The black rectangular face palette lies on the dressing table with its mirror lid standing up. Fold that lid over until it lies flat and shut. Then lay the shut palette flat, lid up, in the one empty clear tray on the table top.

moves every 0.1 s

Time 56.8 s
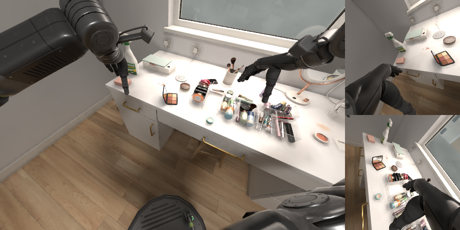C550 R571556330500600500471500596096t515488623i521606624m504606625r487607622l472604602e629551265 L458561340500600500529500404096t515512623i521394624m504394625r487393622l472396602e402537275

R499499499 L499499499
Rt500499499i500502499
Rt500492497i500509496m500505498r500503499
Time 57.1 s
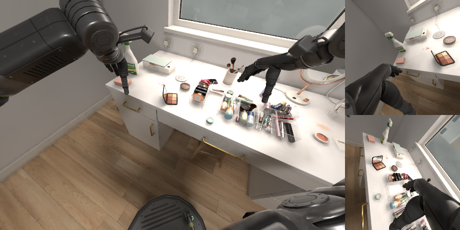C550 R571556330500600500471500596096t515488623i521606624m504606625r487607622l472604602e629551265 L458561340500600500529500404096t515512623i521394624m504394625r487393622l472396602e402537275

Rt498485492i500518490m500512493r500509495l499505497
Rt500480487i500521485m500520486r500516490l499511492
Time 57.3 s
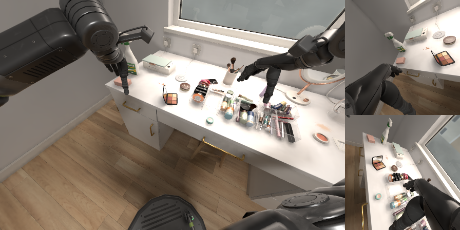C550 R571556330500600500471500596096t515481620i521611622m504611623r487610620l472605602e629551265 L458561340500600500529500404096t515512623i521394624m504394625r487393622l472396602e402537275

Rt501483487i500517487m500515488r500517488l498518484
Rt499489491i500510490m500510492l499514487
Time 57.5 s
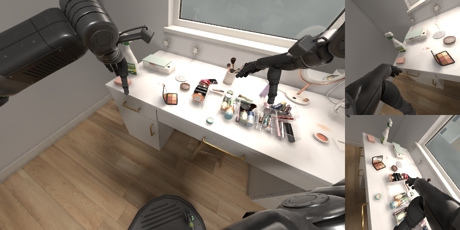C550 R571556330500600500471500596096t514472614i521622615m504621616r487618615l471611597e629551265 L458561340500600500529500404096t515512623i521394624m504394625r487393622l472396602e402537275

Rt500494494i500505494m500507494r500507494
Rr500506495l499504495
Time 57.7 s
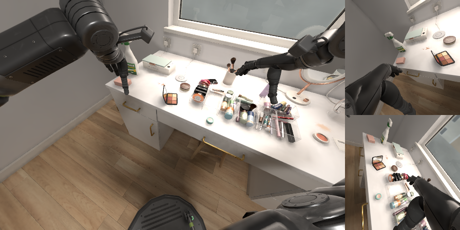C550 R571556330500600500471500596096t514465608i521628609m504626611r487626609l470621588e629551265 L458561340500600500529500404096t515512623i521394624m504394625r487393622l472396602e402537275

Ri500501499l499503496
Rr500503497
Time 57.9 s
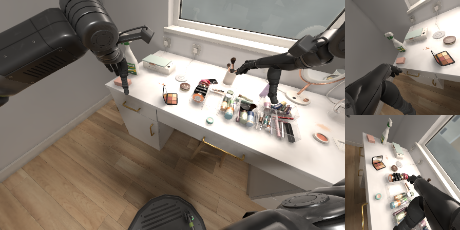C550 R571556330500600500471500596096t515464606i521629607m504630608r487630606l470623586e629551265 L458561340500600500529500404096t515512623i521394624m504394625r487393622l472396602e402537275

R497499499500501502500
R492500500499502506500
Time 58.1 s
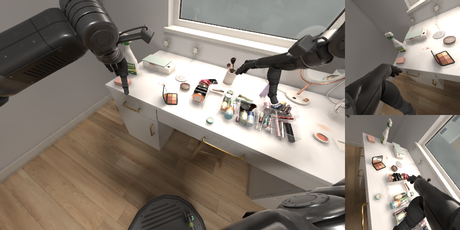C550 R571556330499600500472500596096t515463606i521630607m504631608r487631604l470623586e629551265 L458561340500600500529500404096t515512623i521394624m504394625r487393622l472396602e402537275

R486502500497503511500
R481502501496504516500
